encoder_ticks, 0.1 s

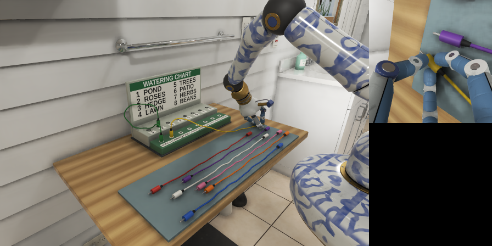R joints -23 50 -29 98 -21 46 -63, 519 -138 27, -11 -60 -79, 13 78 -61, 12, tips 0 -12 147, 13 7 147, -13 7 147. Torso joints 516. Base. Camera -53 631 446, 76 -50 -42, -56 -83 -1
1789,2614,1717,3166,1807,2572,1332,12,0,-12,147,13,7,147,-13,7,147,516,0,0,2048

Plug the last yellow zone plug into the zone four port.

1791,2616,1717,3165,1807,2572,1331,0,0,-9,145,7,4,144,-5,3,144,515,0,0,2048
